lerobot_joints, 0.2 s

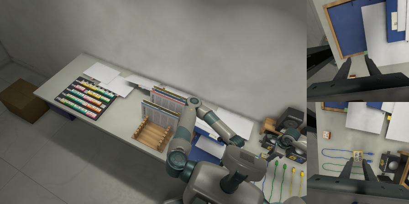R joints 101 49 -97 123 96 -87 -16, 502 -229 164, 0 1 -100, 100 -2 0, 37. L joints 84 15 -90 134 -95 93 23, 362 8 94, 0 1 -100, 100 -9 0, 54. Torso joints 649. Base. Camera -357 149 1387, 56 30 -77, 49 -87 2
{"right_j1.pos": 100.7, "right_j2.pos": 49.3, "right_j3.pos": -96.8, "right_j4.pos": 123.2, "right_j5.pos": 96.4, "right_j6.pos": -86.9, "right_j7.pos": -15.6, "right_grip.pos": 29, "left_j1.pos": 84.0, "left_j2.pos": 15.0, "left_j3.pos": -90.2, "left_j4.pos": 133.5, "left_j5.pos": -95.2, "left_j6.pos": 93.1, "left_j7.pos": 23.1, "left_grip.pos": 42, "t1.pos": 649.4, "forward.pos": 0.0, "left.pos": 0.0, "turn_left.pos": 0.0}

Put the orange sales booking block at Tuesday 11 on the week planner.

{"right_j1.pos": 105.9, "right_j2.pos": 56.2, "right_j3.pos": -95.2, "right_j4.pos": 125.9, "right_j5.pos": 101.9, "right_j6.pos": -91.2, "right_j7.pos": -20.0, "right_grip.pos": 21, "left_j1.pos": 83.8, "left_j2.pos": 4.4, "left_j3.pos": -90.9, "left_j4.pos": 130.0, "left_j5.pos": -95.8, "left_j6.pos": 93.2, "left_j7.pos": 29.8, "left_grip.pos": 42, "t1.pos": 649.6, "forward.pos": 0.0, "left.pos": 0.3, "turn_left.pos": 0.0}
